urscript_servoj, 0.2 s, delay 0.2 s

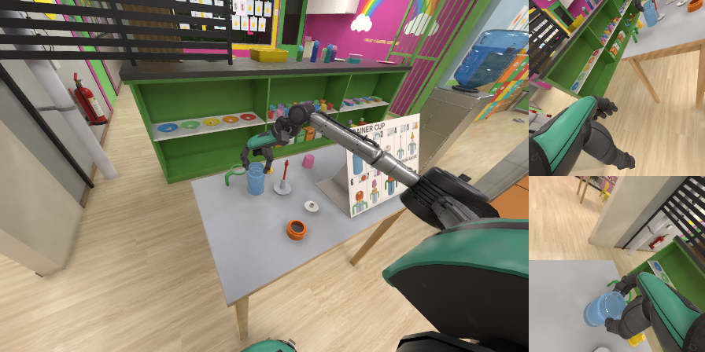R joints 58 60 -42 100 82 -68 -14, 548 -243 137, 0 1 -100, 73 69 1, 42, tips 14 18 124, 24 76 125, 6 75 125, -10 43 56, -22 42 51. L joints 11 72 8 108 93 -73 -28, 462 362 146, -1 1 -100, -72 69 1, 88, tips 15 4 125, 21 -98 125, 4 -98 126, -12 -99 122, -27 -97 106. Torso joints 228. Base. Head -27 33. Camera 142 -41 488, 66 -38 -65, -45 -89 6
servoj([1.0186, 1.0422, -0.7362, 1.7451, 1.4339, -1.1867, -0.2450]) # right
rq_move(143) # right
set_thumb([0.014, 0.018, 0.124]) # right
set_index([0.024, 0.076, 0.125]) # right
set_middle([0.006, 0.075, 0.125]) # right
set_ring([-0.010, 0.043, 0.056]) # right
set_little([-0.022, 0.042, 0.051]) # right
servoj([0.1991, 1.2566, 0.1350, 1.8860, 1.6189, -1.2821, -0.4938]) # left
rq_move(22) # left
set_thumb([0.015, 0.004, 0.125]) # left
set_index([0.021, -0.098, 0.125]) # left
set_middle([0.004, -0.098, 0.126]) # left
set_ring([-0.012, -0.099, 0.122]) # left
set_little([-0.027, -0.097, 0.106]) # left
set_torso([0.228])
set_base([0.000, 0.000, 0.0000])
set_head([-0.4701, 0.5766])

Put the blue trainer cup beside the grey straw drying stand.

servoj([0.9399, 1.0840, -0.7447, 1.7734, 1.4212, -1.1105, -0.2547]) # right
rq_move(182) # right
set_thumb([0.016, 0.039, 0.120]) # right
set_index([0.023, 0.065, 0.123]) # right
set_middle([0.006, 0.065, 0.122]) # right
set_little([-0.021, 0.041, 0.051]) # right
servoj([0.5757, 1.0449, -0.2910, 1.7856, 1.5552, -1.3484, -0.7095]) # left
set_thumb([0.015, 0.005, 0.125]) # left
set_index([0.021, -0.099, 0.125]) # left
set_base([0.000, 0.000, 0.0002])
set_head([-0.4688, 0.5764])
